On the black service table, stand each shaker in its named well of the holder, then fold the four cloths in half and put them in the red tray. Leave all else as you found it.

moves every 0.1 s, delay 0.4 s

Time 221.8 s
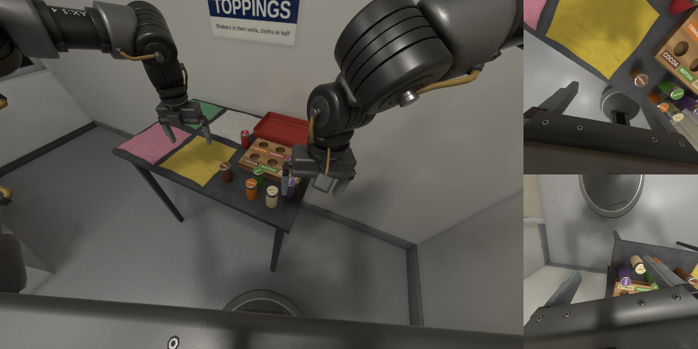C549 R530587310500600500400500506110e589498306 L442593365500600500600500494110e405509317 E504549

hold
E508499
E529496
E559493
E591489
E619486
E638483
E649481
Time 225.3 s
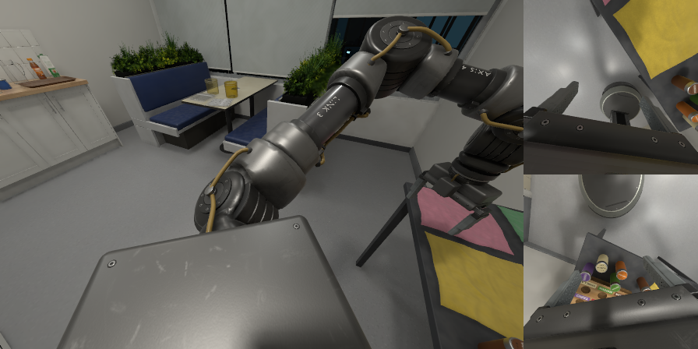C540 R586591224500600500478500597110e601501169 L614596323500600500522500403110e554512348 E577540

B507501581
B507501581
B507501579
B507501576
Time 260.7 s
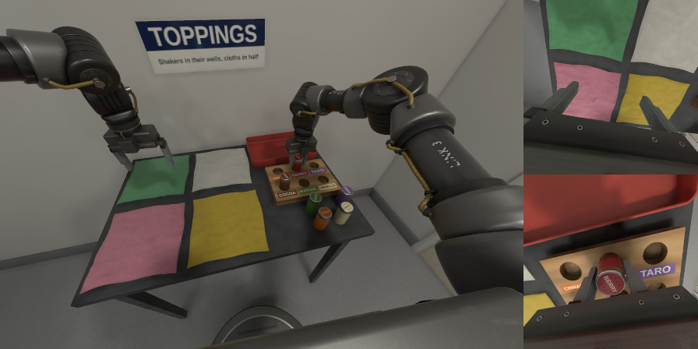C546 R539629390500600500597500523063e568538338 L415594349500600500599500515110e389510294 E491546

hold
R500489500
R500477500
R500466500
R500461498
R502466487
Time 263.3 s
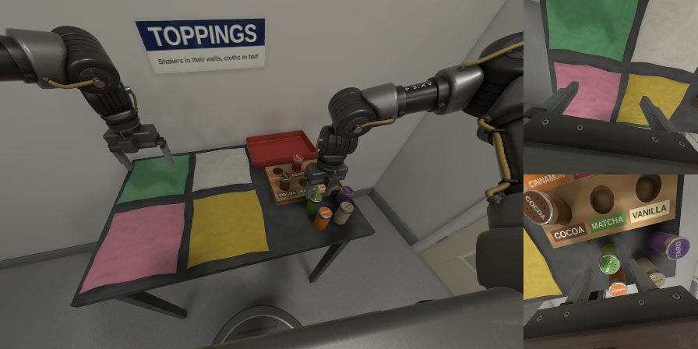C546 R548618340500600500597500523062e601523327 L415594349500600500599500515110e389510294 E491546

R499520500
R499520500
R499518500
R500514500
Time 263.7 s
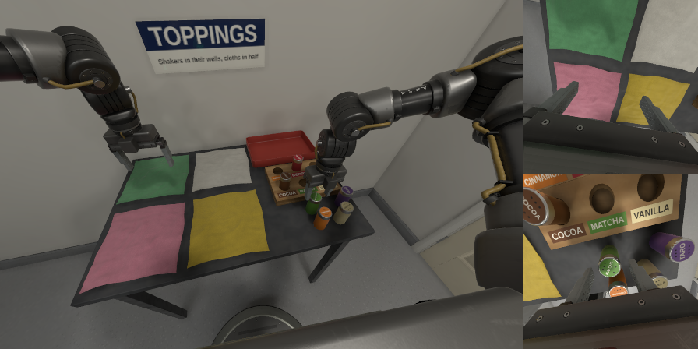C546 R548623340501600499597500523062e601526328 L415594349500600500599500515110e389510294 E491546

R500509500
hold
R500501499
hold
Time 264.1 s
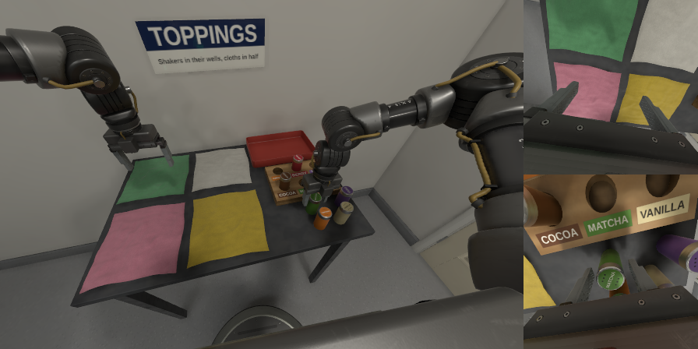C546 R547630341500600499597500523062e600532330 L415594349500600500599500515110e389510294 E491546

R500500500
R500500500501499500460
R500500500500499500460
R500499500500500500460
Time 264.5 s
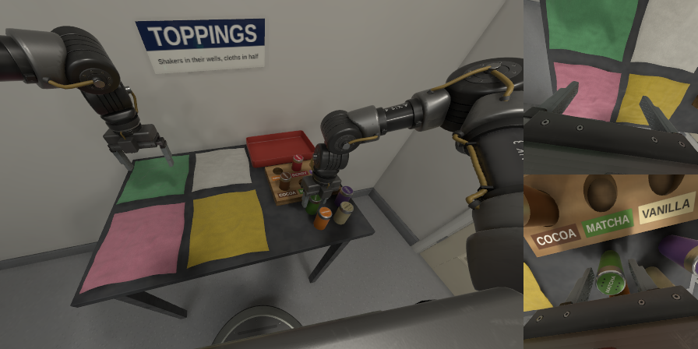C546 R547631340500600500597500523062e600533330 L415594349500600500599500515110e389510294 E491546

R500499500500500500460
R500500500500500500490
R500500500500500500490
R500500500500500500490
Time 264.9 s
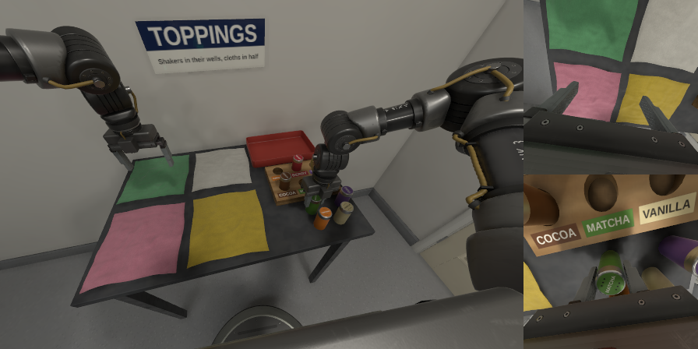C546 R547631340500600500597500523042e600533330 L415594349500600500599500515110e389510294 E491546

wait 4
R500490500e501491498
R500479502e502482495
R499471508e500479494
R498468515e500480494
R497473524e495484497
R496483531500500501500e489491501
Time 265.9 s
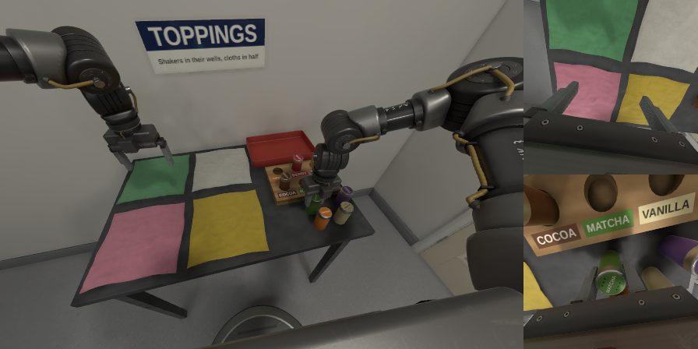C546 R547628341500600500597500523041e600530329 L415594348500600500599500515110e388510294 E491546

R496492536
R496499538
R496506534
R497509529
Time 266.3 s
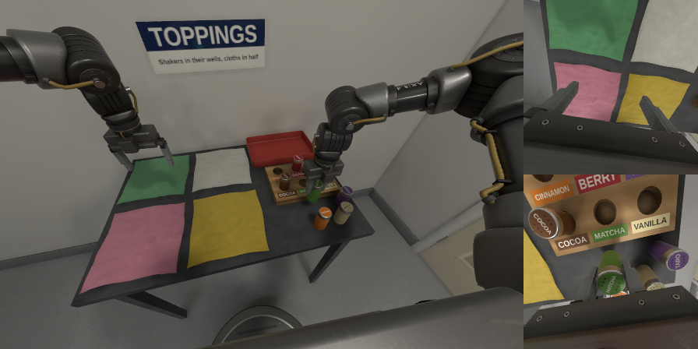C546 R546617349500600500597500523041e598523328 L415594349500600500599500515110e389510294 E491546

R498511519
R499511509
R500507503
R500502500
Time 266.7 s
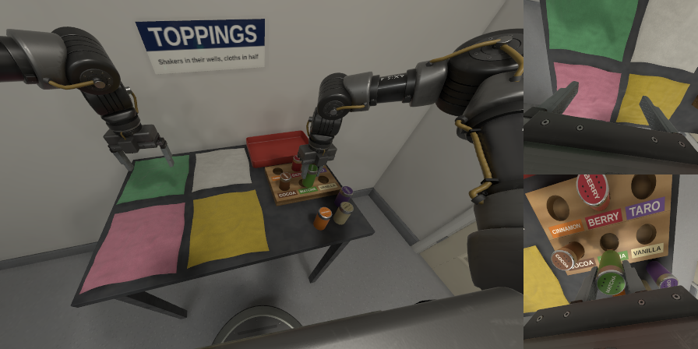C546 R545618364499600499597501523041e591525331 L415594349500600500599500515110e389510294 E491546

hold
hold
hold
R500502499
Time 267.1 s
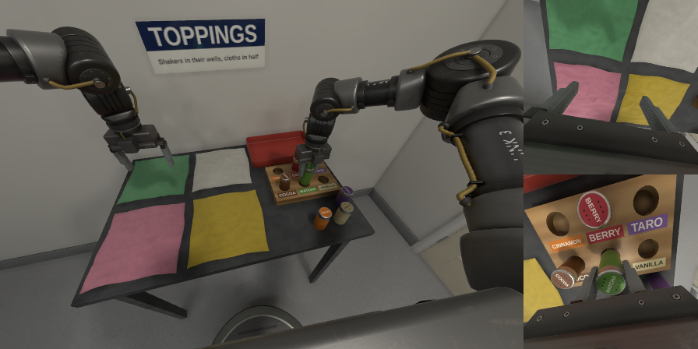C546 R544621368499600500597501523041e589528332 L415594349500600500599500515110e388510294 E491546

R500504499
R500506499500501499500
R500505500
R500505500
R500505500
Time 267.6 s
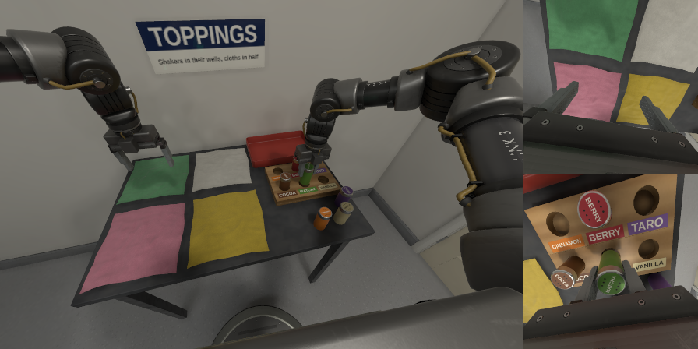C546 R544622368499600500597501523041e589528333 L415594349500600500599500515110e389510294 E491546

R500506499
R500506500
R500505500
R500505500
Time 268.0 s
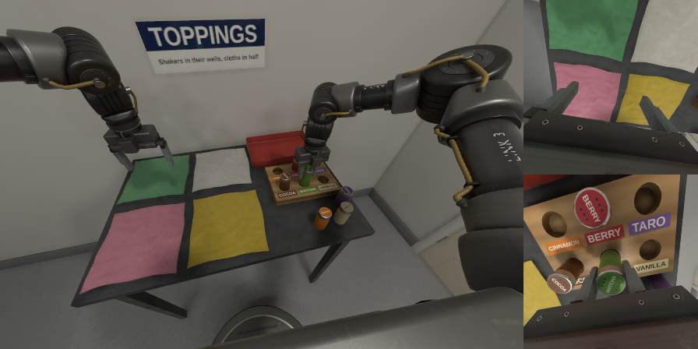C546 R544625368500600500597500522041e588530333 L415594349500600500599500515110e389510294 E491546

R500505500
R500505500
R500505500
R500506499
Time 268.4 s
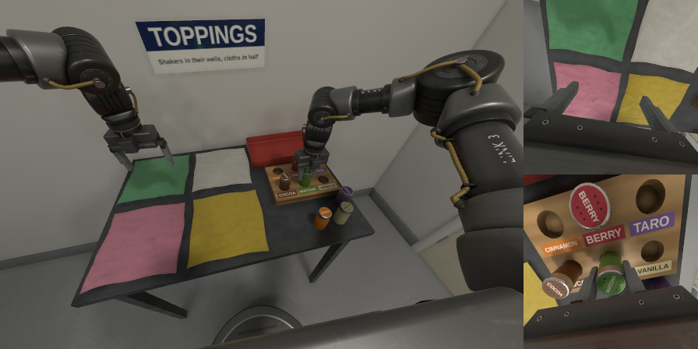C546 R544627368500600500597500522041e588532334 L415594349500600500599500515110e389510294 E491546

R500505499
R500499500
hold
R500500500
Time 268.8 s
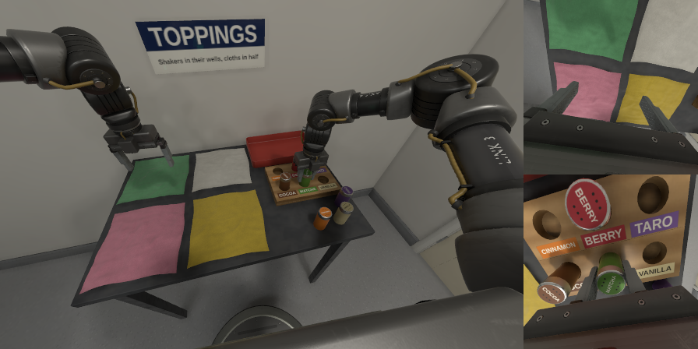C546 R544629368500600500597500522041e588533334 L415594349500600500599500515110e389510294 E491546

R500500499
hold
hold
R500500500500500500521
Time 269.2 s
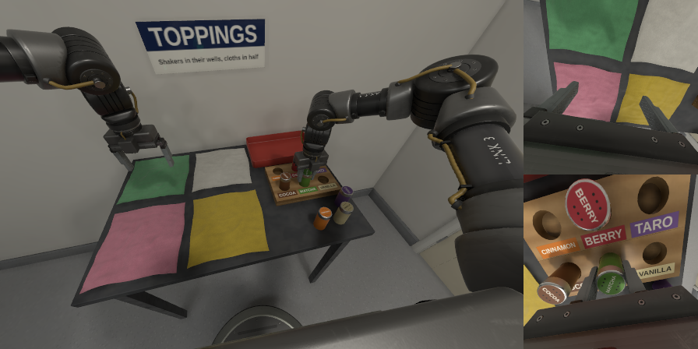C546 R544629368500600500597500522041e588533334 L415594348500600500599500515110e388510294 E491546

hold
hold
hold
hold
hold
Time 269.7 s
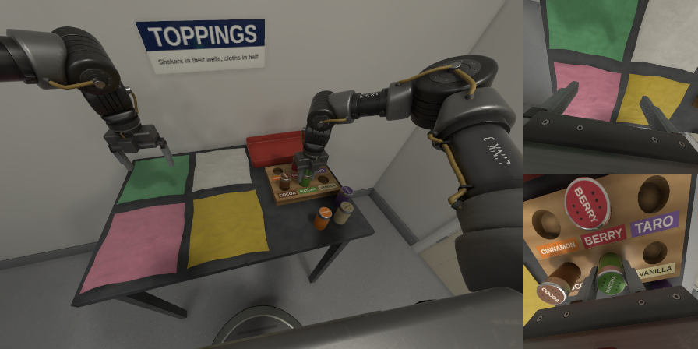C546 R544629368500600500597500522041e588533334 L415594349500600500599500515110e389510294 E491546

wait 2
R500489500
R500478500
R500468499
R502463498
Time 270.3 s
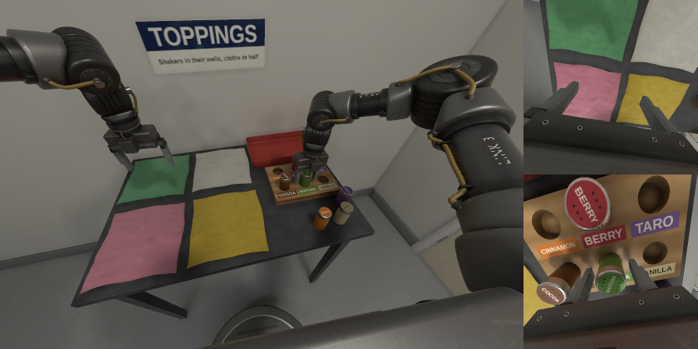C546 R544629368500600500597500523062e588533334 L415594349500600500599500515110e389510294 E491546

R510467494500499501500
R520476488
R529486483500500500500
R533494480
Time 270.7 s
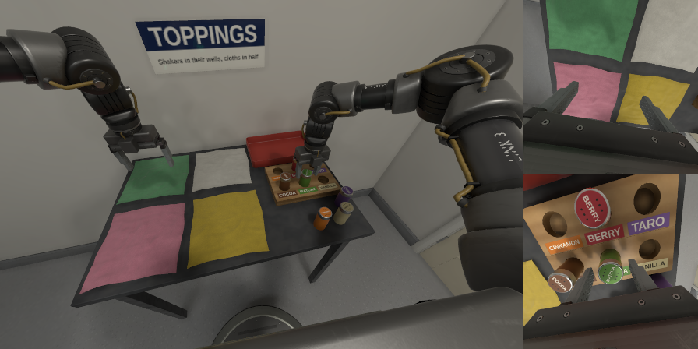C546 R544617367500600500597500522062e590525332 L415594349500600500599500515110e389510294 E491546

R535499479e535497482
R535501479
R535503479
R533506479
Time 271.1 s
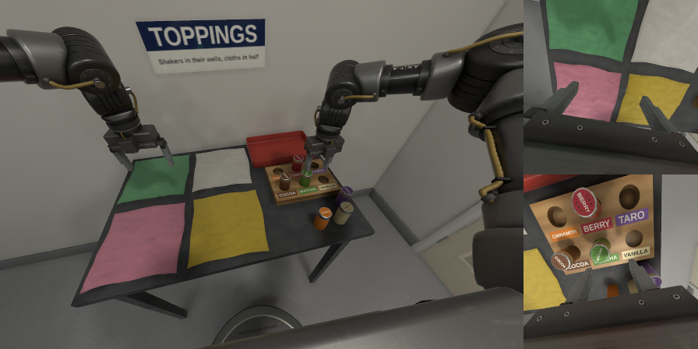C546 R554610362499600501597500523062e602521325 L415594349500600500599500515110e388510294 E491546

R529512482
R523517486
R514517492
R506514496
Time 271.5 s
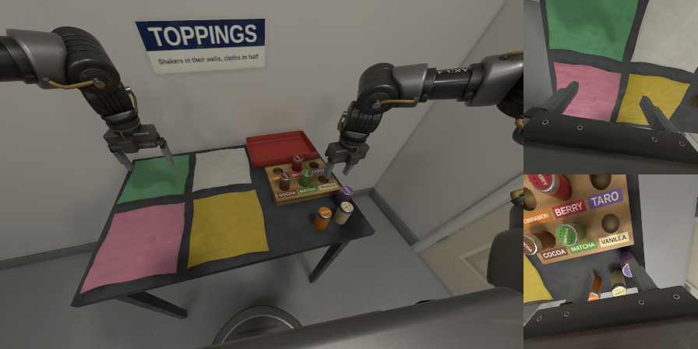C546 R569611353499600501597500523062e617522317 L415594349500600500599500515110e389510294 E491546

R501508499
hold
hold
hold
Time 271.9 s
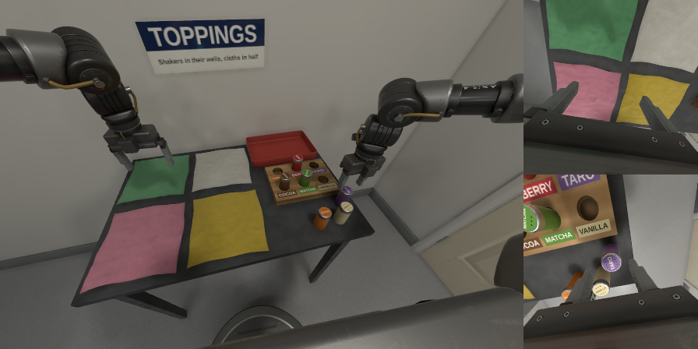C546 R577618348499600500597500523062e624527314 L415594349500600500599500515110e388510294 E491546

R500505500
R500511500
R500517501
R499520501e496508506
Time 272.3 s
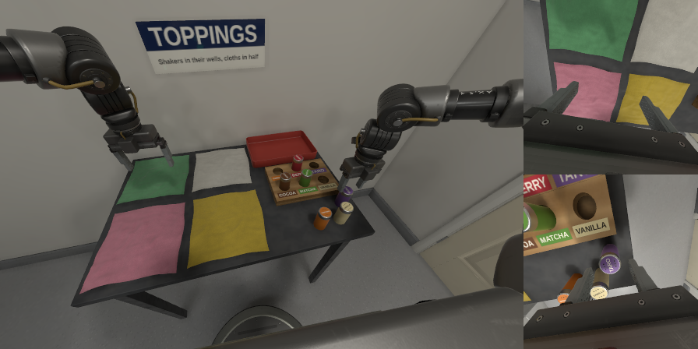C546 R577619348500600500597500523062e624528314 L415594349500600500599500515110e389510294 E491546

R499520501
R499517501
R500513500
R500509500
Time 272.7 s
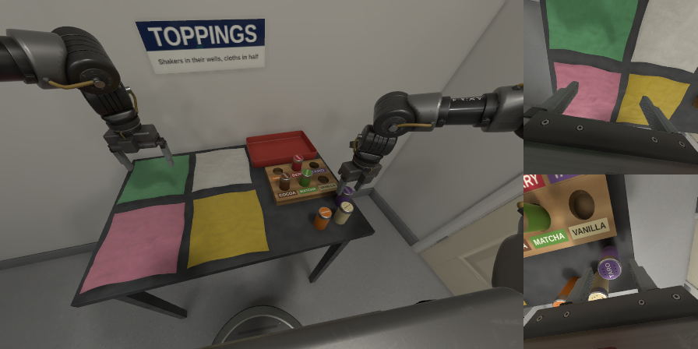C546 R577625348500600500597500523062e623531316 L415594349500600500599500515110e388510294 E491546

hold
R500501500
hold
hold
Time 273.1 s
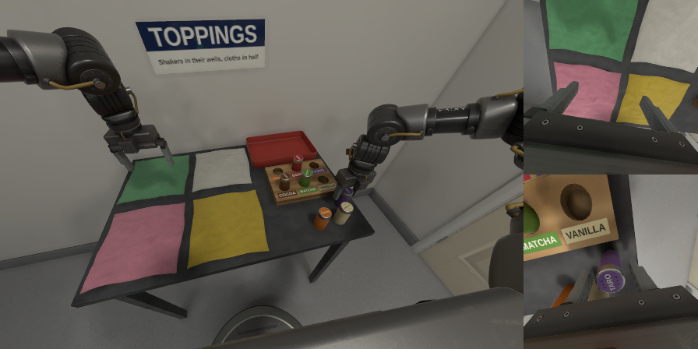C546 R577632348500600500597500523062e622534317 L415594349500600500599500515110e388510294 E491546

R500500500500500500460
R500500499500500500460
R500500499500500500460
R500500500500500500460
R500500500500500500490
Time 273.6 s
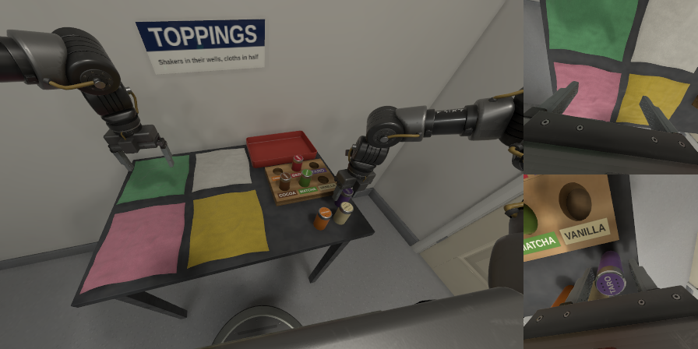C546 R577632348500600500597500523059e622535317 L415594349500600500599500515110e388510294 E491546

R500500500500500500490
R500500500500500500490
hold
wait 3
R500489501
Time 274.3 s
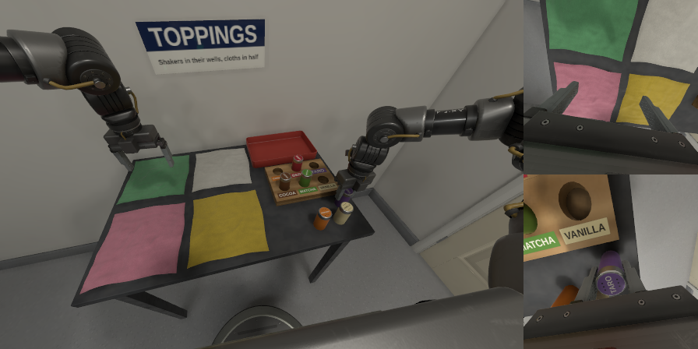C546 R577632348500600500597500523041e622535318 L415594349500600500599500515110e388510294 E491546

R499478504
R495471512
R492470520
R488474528
R487482534e473487514
R486489537e468491517
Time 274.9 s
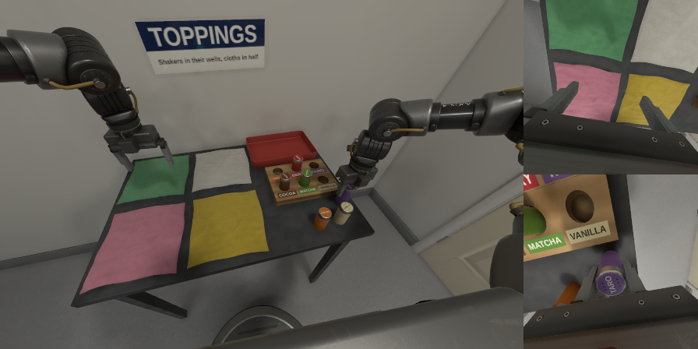C546 R576623352499600500597500523041e621531317 L415594349500600500599500515110e388510294 E491546

R486494538
R486498538
R486500538
R486502538
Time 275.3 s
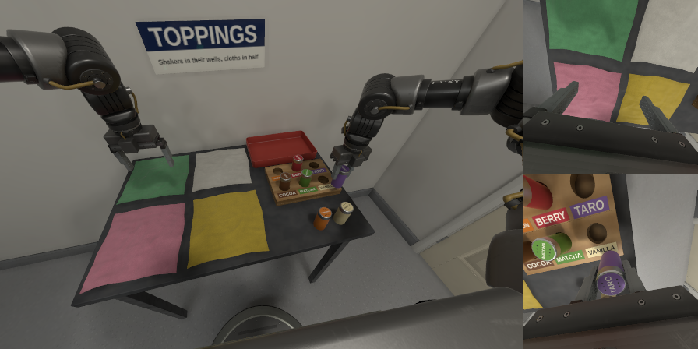C546 R571616364500600500597500523041e611525322 L415594349500600500599500515110e389510294 E491546

R486504538
R487507535
R489509529
R493511519
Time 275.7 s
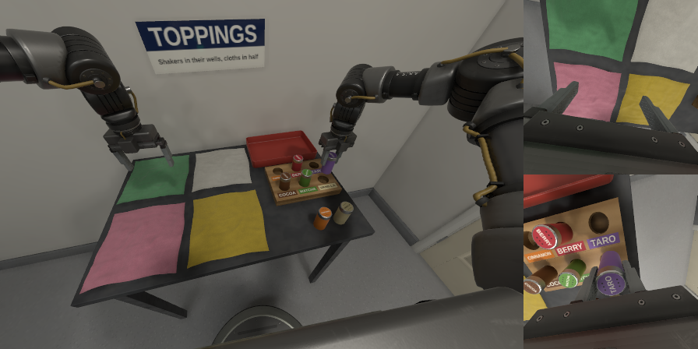C546 R564616383499600500597501523041e595527330 L415594349500600500599500515110e388510294 E491546

R497511510
R500507504
hold
R500500499
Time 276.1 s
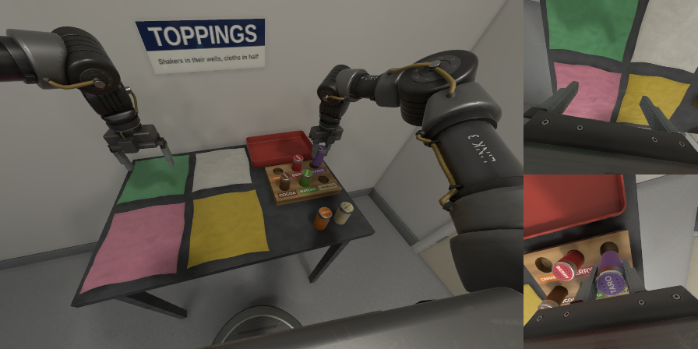C546 R560620394500600500597500523041e579533336 L415594348500600500599500515110e389510294 E491546

hold
hold
R500502500
R500504500
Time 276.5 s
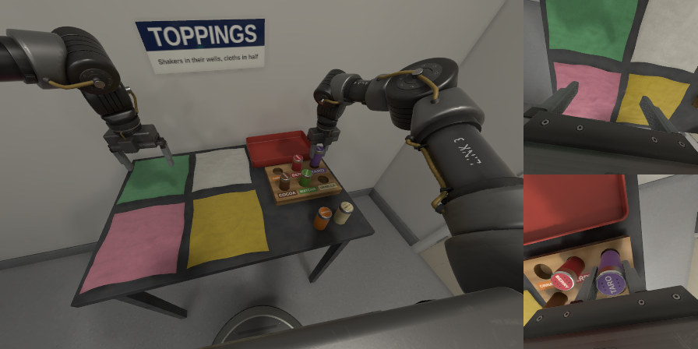C546 R560621395500600500597500523041e578535336 L415594349500600500599500515110e388510294 E491546

R500505499
R500505499500501499500
R500505500
R500505500500500500500
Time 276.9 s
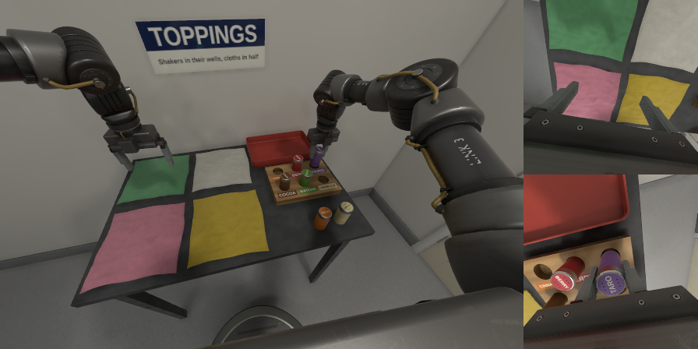C546 R560623394500600500597500523041e578536337 L415594349500600500599500515110e388510294 E491546

R500505500
R500506500
R500505500
R500505499
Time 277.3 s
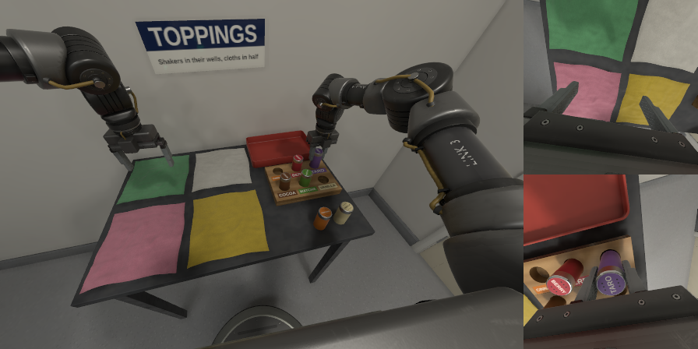C546 R560625394500600500597500522041e578537337 L415594349500600500599500515110e389510294 E491546

R500505499
R500505500
R500505500
R500505500
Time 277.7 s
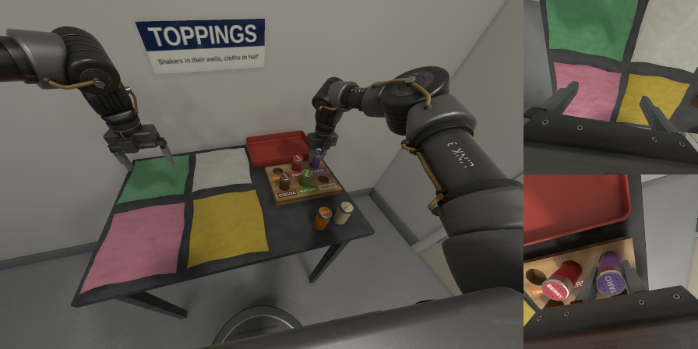C546 R560627394500600500597500522041e578539337 L415594349500600500599500515110e389510294 E491546

R500505500
R500499500
hold
hold
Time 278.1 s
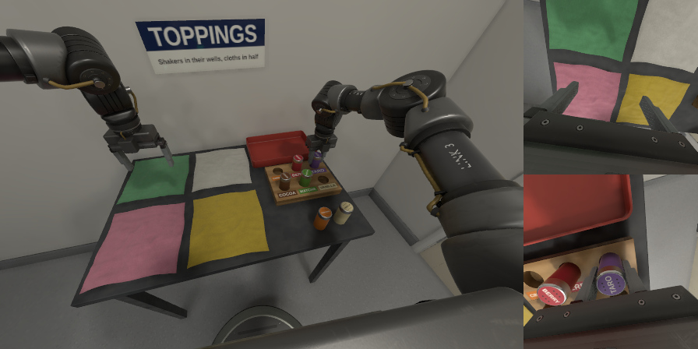C546 R560629395500600500597500522041e578540337 L415594349500600500599500515110e389510294 E491546

hold
hold
hold
R500500500500500500521
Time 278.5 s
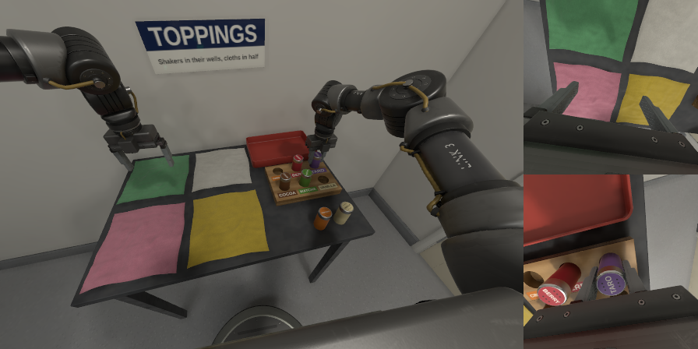C546 R560629394500600500597500522041e578540337 L415594348500600500599500515110e388510294 E491546

hold
hold
hold
hold
hold
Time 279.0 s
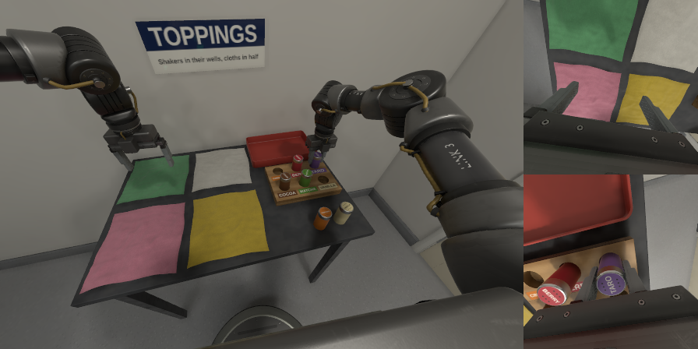C546 R560629394500600500597500522045e578540337 L415594349500600500599500515110e389510294 E491546

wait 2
R500489499
R500477499
R500465500
R501461497
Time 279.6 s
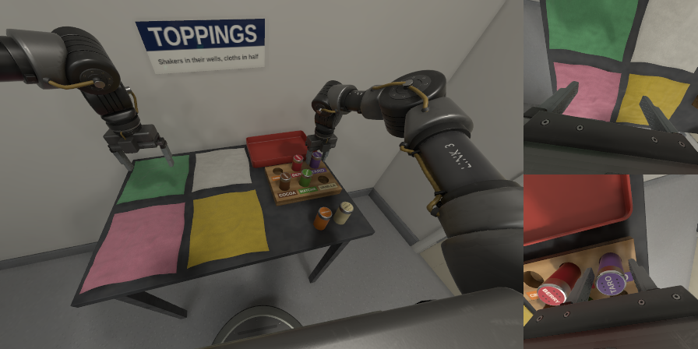C546 R560629394500600500597500522062e578540337 L415594349500600500599500515110e389510294 E491546

R503470483
R506483468
R508492460
R508496457
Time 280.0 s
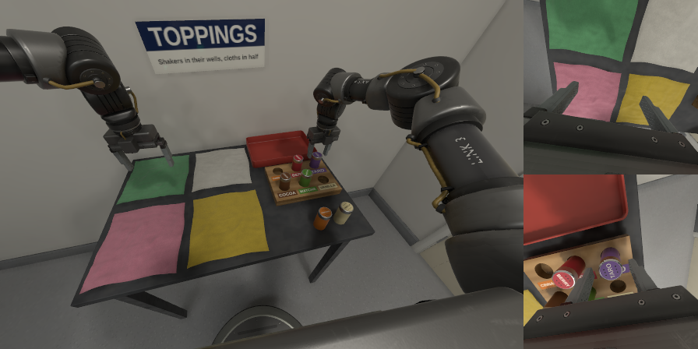C546 R560614393500600500597500522062e579531336 L415594349500600500599500515110e389510294 E491546

R507499456
R507499456
R507500456e532494482
R508501455
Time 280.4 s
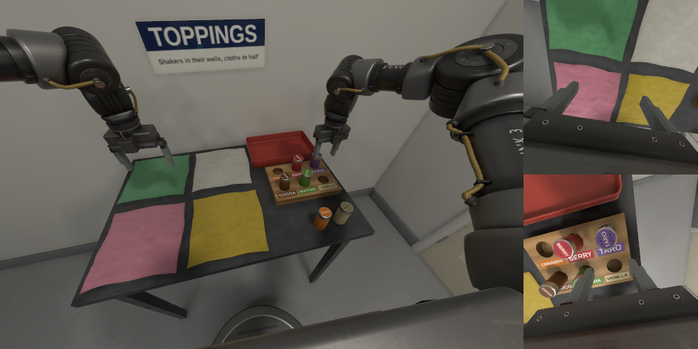C546 R563611376500600501597500522062e596525329 L415594349500600500599500515110e388510294 E491546

R508501456
R508502456
R508504456
R507506458
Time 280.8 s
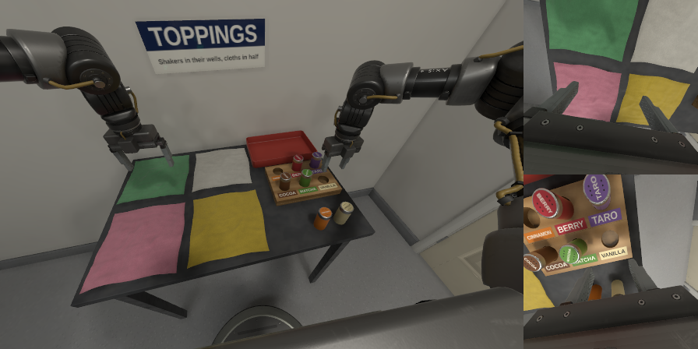C546 R567611357500600501597500522062e611523322 L415594349500600500599500515110e389510294 E491546

R506509462
R506512468
R504513478e507505496
R502513488
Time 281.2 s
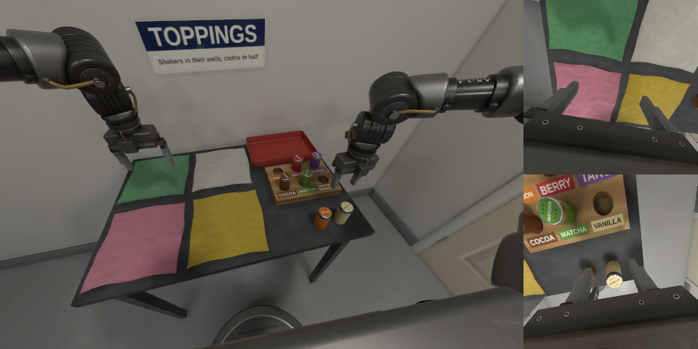C546 R569612341500600501597500522062e621525315 L415594349500600500599500515110e388510294 E491546

R500508496
hold
hold
hold
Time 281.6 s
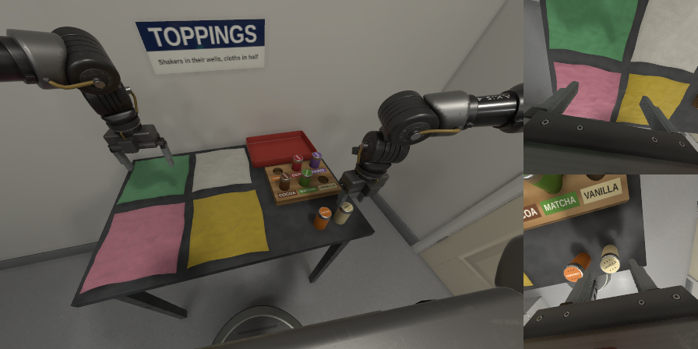C546 R571618330500600500597500522062e625528313 L415594349500600500599500515110e388510294 E491546

R500505500
R500512500
R500517500
R500520500
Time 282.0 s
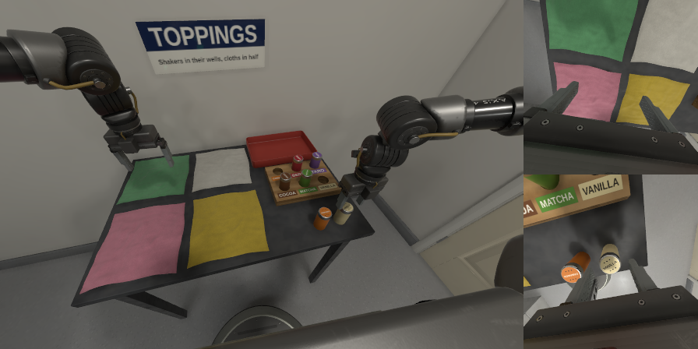C546 R571619331500600500597500522062e625528313 L415594349500600500599500515110e388510294 E491546

R500520501
R500518501
R499513500
R499508500
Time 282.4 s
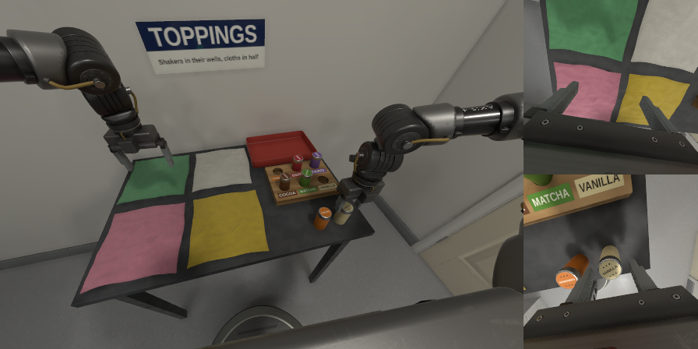C546 R571625331500600500597500522062e624532315 L415594349500600500599500515110e388510294 E491546

R500504500
hold
hold
hold
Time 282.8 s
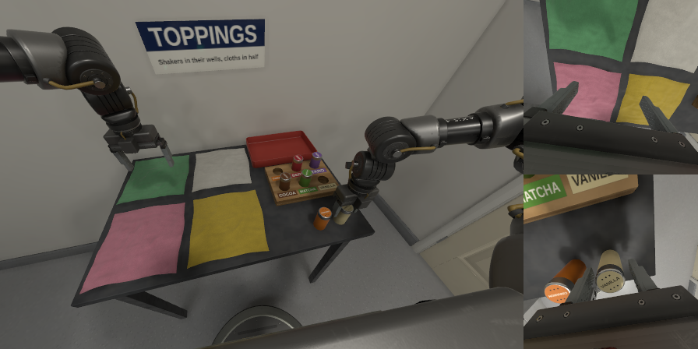C546 R571631331500600500597500522062e624536317 L415594349500600500599500515110e388510294 E491546

R500500500500499500460
R500500500500499500460
R500500499500500500460
R500500499500500500460
R500500500500500500490
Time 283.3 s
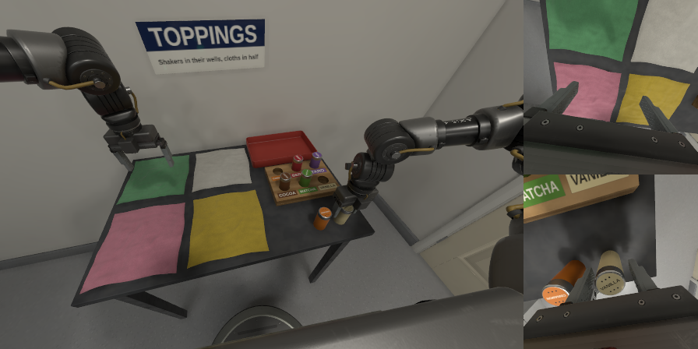C546 R571632331500600500597500523054e624537317 L415594349500600500599500515110e388510294 E491546

R500500500500500500490
R500500500500500500490
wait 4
R500489501
R499477504
R497469512e498478496
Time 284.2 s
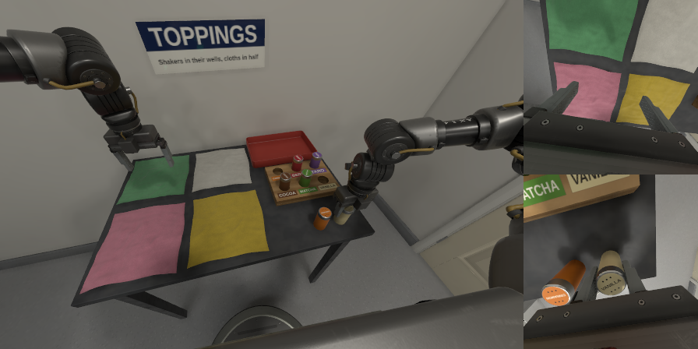C546 R571632331500600500597500523041e624537317 L415594349500600500599500515110e388510294 E491546

R497467521e494476498
R495472531
R494482537
R494491541
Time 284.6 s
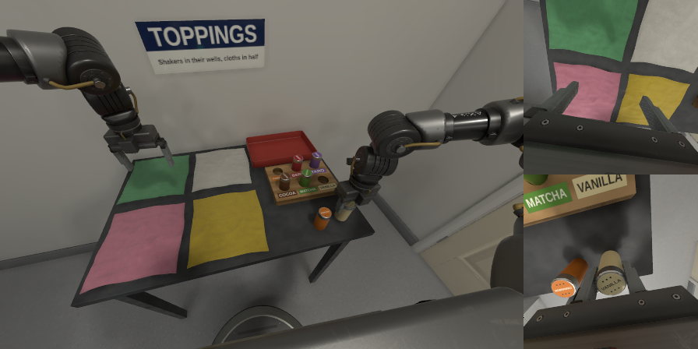C546 R571624333500600500597500523041e624532315 L415594349500600500599500515110e388510294 E491546

R494496543
R493500544
R493503542e474501516
R494508538e475503515
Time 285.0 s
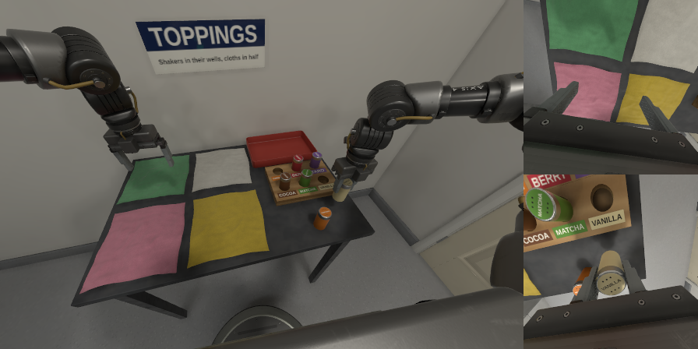C546 R569615348500600500597500523041e617526318 L415594349500600500599500515110e389510294 E491546

R496512532e479507513
R497513521
R499513510
R500508504
